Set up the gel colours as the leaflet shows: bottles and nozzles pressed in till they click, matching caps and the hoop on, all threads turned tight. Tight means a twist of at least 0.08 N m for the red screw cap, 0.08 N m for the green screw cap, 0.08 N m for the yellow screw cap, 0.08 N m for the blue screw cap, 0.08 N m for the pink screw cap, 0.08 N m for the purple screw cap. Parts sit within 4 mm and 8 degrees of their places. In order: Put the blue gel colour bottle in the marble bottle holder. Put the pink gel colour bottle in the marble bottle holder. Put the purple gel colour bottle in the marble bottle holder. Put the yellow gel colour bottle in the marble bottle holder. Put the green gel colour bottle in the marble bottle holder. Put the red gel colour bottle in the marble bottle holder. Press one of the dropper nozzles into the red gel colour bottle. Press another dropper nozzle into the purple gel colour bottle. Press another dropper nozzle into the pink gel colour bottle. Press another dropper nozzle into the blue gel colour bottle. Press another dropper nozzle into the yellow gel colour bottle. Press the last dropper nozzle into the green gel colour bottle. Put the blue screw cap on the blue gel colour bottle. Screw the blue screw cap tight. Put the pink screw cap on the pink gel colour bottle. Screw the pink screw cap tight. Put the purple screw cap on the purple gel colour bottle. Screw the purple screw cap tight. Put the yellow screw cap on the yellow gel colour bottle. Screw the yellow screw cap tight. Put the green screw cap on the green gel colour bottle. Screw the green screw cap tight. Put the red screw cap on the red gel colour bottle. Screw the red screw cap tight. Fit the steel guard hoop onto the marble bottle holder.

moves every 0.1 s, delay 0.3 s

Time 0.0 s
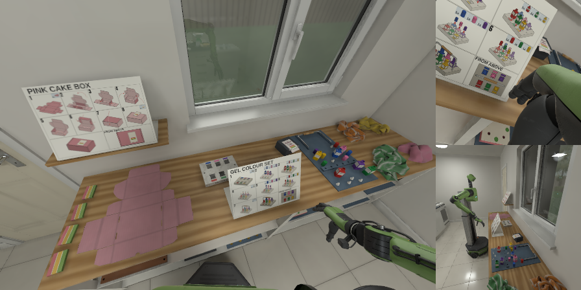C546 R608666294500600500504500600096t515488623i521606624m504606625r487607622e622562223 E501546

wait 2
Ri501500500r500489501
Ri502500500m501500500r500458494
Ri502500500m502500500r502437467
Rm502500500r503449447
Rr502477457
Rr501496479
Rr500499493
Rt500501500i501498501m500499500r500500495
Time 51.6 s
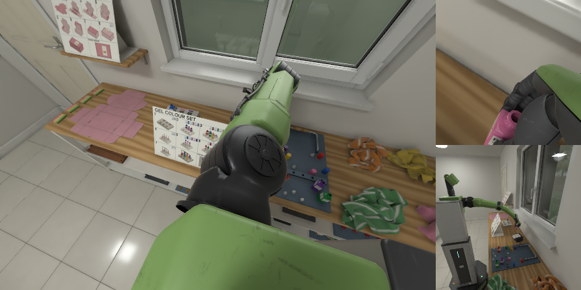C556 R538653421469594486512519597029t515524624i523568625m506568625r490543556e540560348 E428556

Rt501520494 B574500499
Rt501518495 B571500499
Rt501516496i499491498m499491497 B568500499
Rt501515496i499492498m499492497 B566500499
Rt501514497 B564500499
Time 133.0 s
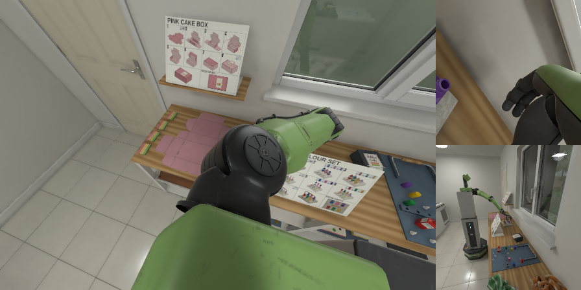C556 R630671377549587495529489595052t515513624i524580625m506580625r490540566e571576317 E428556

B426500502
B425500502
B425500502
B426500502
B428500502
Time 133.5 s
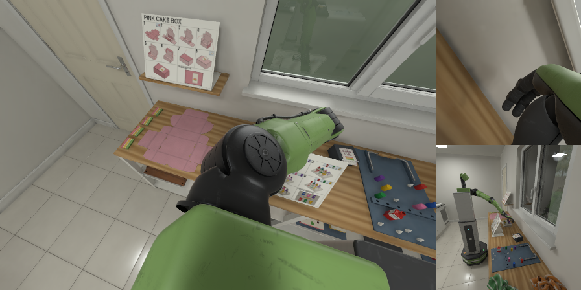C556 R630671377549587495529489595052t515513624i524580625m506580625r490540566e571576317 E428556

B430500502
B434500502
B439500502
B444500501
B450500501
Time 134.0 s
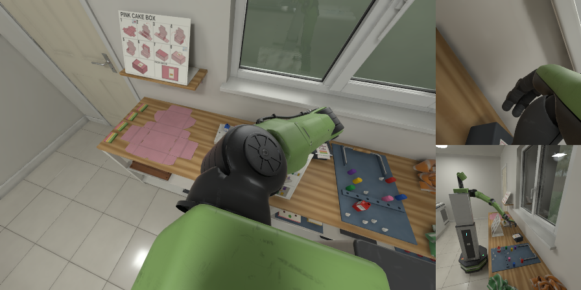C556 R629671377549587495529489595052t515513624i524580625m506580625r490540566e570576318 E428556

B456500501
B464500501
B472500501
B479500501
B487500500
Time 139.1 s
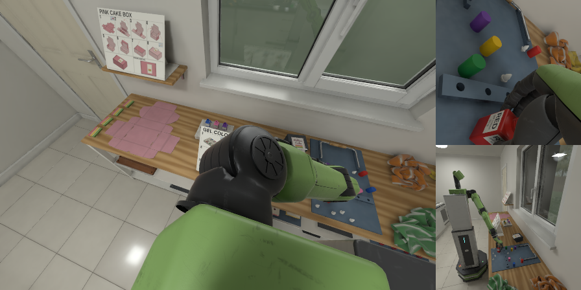C556 R650694297516596476583500556032t515523625i524571625m506571626r490540566e575594281 E428556

Rt503533487i498483495m499484493
Rt503530489i498484495m500485494r500500497
Rt503529490r500500497
Rt502527491i498484496
Rt502525492i499486497m499487496r500500497
Rt502522493i499488497m499489496
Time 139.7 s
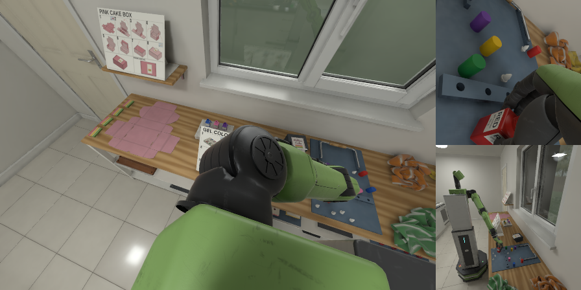C556 R650694297516596476583500556028t515526624i524570625m506569625r490541563e574594281 E428556

Rt501519494i499489497m500490497r500501497
R500497500t501515496i499491498m500492498r500501497
R500492500t501514496i499492498
R503485502500499503500t501515496r500501498
R507479507500497507500t501516496
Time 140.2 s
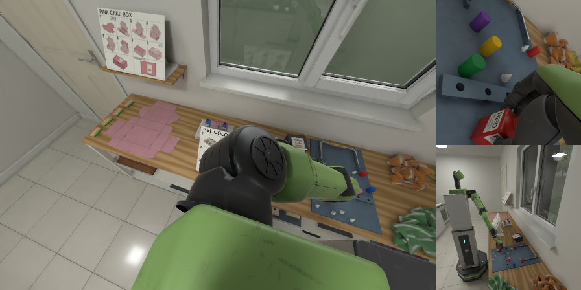C556 R650694297516596476583500556028t515526624i524569625m506569625r490541558e575594281 E428556

R513475521500495504500t502518496i499491498m500491497r500501499
R517473539501494494500t502519495
R515475554503493487500i498490498
R509478561503492484500t501518495m499491497
R500482563503491484500i499491498
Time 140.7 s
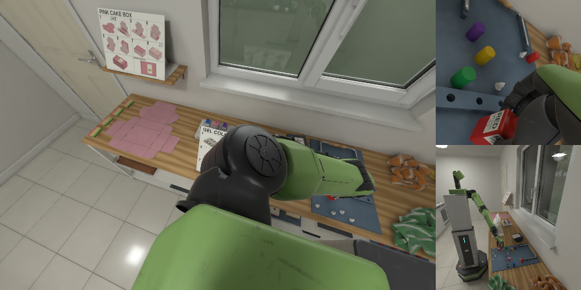C556 R653685303513596477580504560029t515525624i524569625m507569625r490543556e580585285 E428556

R492483564503491486500
R484485563504491488500t502516496m500492497
R477487562504491490500
R471489561503491492500i499492498
R467490558503490494500m500493498
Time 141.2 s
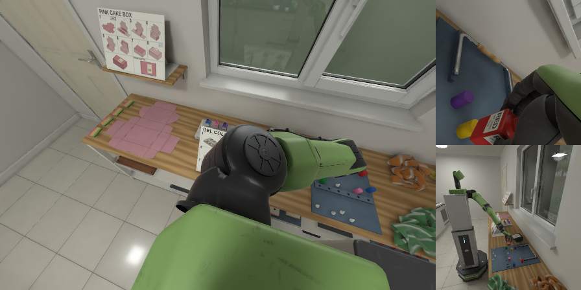C556 R656674334540590486568481571029t515525624i524569626m506569625r490543556e578581299 E428556

R463491556503490495500t501515496
R460491553502490496500
R457492551502490498500
R455493547501489499500
R458495541500490500500
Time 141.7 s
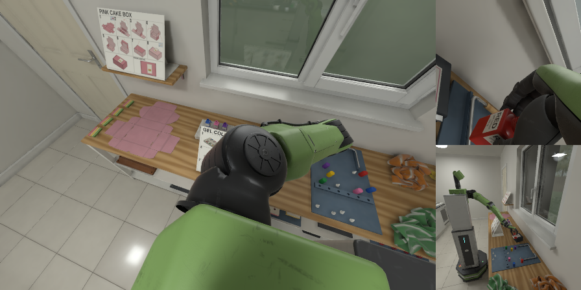C556 R641669365553585498552469580029t516525624i524569626m507569625r490543556e573577313 E428556

R465496532500492501500
R476497521500495502500
R488498510500497501500
R498498502
hold
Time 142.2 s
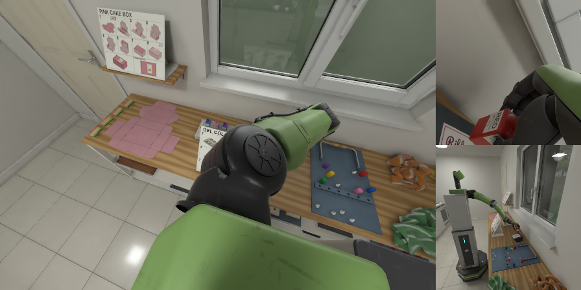C556 R621666387553584508538468587029t516525624i524569626m507569625r490543556e568574322 E428556

hold
B502500500
B508500500
B516500500
B525500500
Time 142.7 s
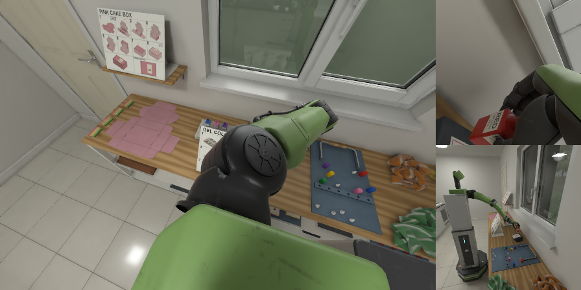C556 R620666388552585509537468587029t516525624i524569626m507569625r490543556e568574323 E428556

B534500500
B542500500
B550500499
B556500499
B561500499
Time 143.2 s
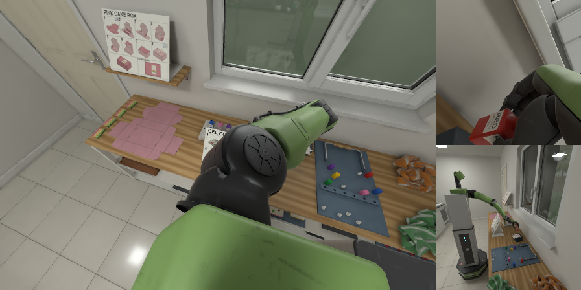C556 R620666388552585509537468587029t516525624i524569626m507569625r490543556e565573324 E428556

B566500499
B570500499
B573500499
B574500499
B574500499
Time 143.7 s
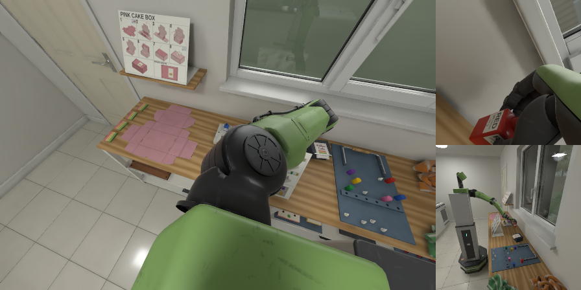C556 R620666388552585509537468587029t516525624i524569626m507569625r490543556e564573324 E428556

B573500499
B571500499
B569500499
B564500499
B559500499
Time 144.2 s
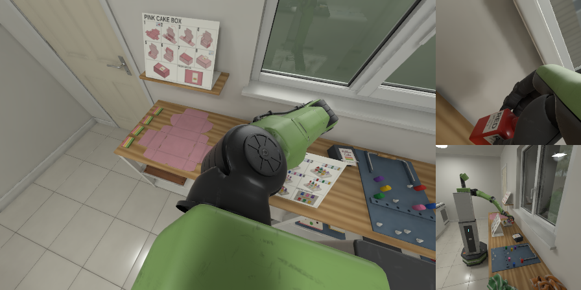C556 R620666388553585509537468587029t516525624i524569626m507569625r490543556e565573324 E428556

B552500499
B546500499
B538500500
B530500500
B521500500
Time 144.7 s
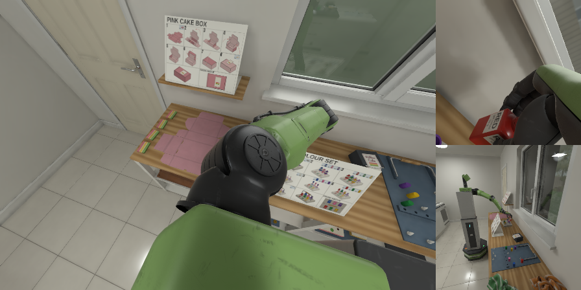C556 R620666388553585509537468587029t516525624i524569626m507569625r490543556e567574323 E428556

B513500500
hold
hold
hold
hold
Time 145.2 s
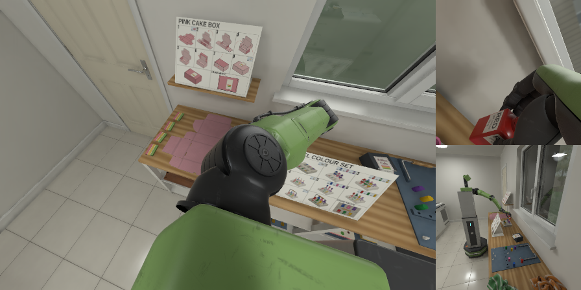C556 R620666388553585509537468587029t516525624i524569626m507569625r490543556e569574323 E428556

hold
R489500500501500498500
R479501500502499496500
R466503496503499494500t501516496i498491497
R459505489502499493500
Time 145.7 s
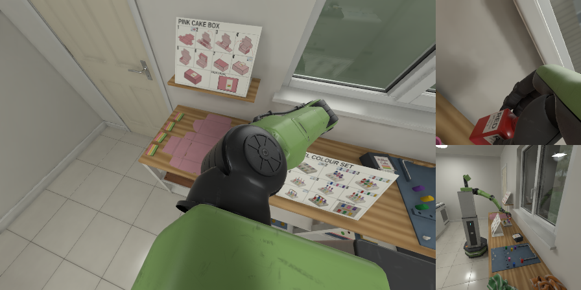C556 R620666388553585509537468587029t516525624i524569626m507569625r490543556e568573323 E428556

R454512480498498496500
R456518472494497500500t502519495i499490498m499491497
R463525469491497505500t502520494i499489497
R471528471489496509500t502521494m499490496
R481527479489496511500
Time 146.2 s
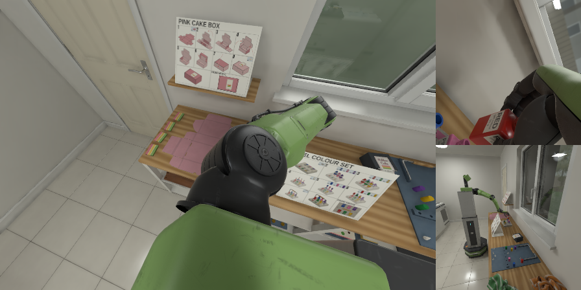C556 R601669383559580511531464588029t515525624i523569625m507569625r490543556e567572325 E428556

R489522487491496511500m500491497
R496516494493497510500
R500510498495498508500
R501505499
hold
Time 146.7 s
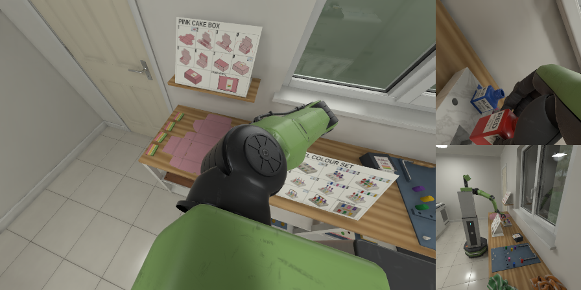C556 R588682372545589501529484595028t516525624i524569625m506569625r490543556e568574322 E428556

hold
hold
R502502501498499503500
R504504501497498505500
R506505501496498508500
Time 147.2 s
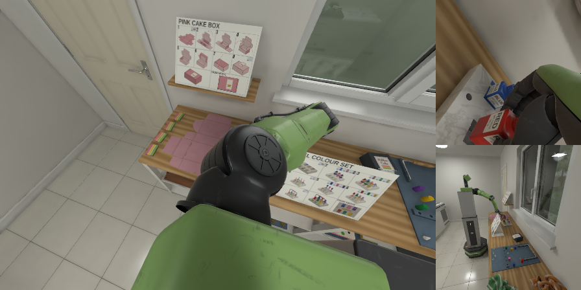C556 R588684372541591499528489595028t515525624i524569625m507569625r490543556e569575321 E428556

R505506502496499509500t502525492i498487497m499488496
R504506502497499507500t504538484i498480494m499482493r500500501
R501508501498500504500t505543480i497477492m499479491
R500509501t505544479i497476491
R500511501500500500500m499478490
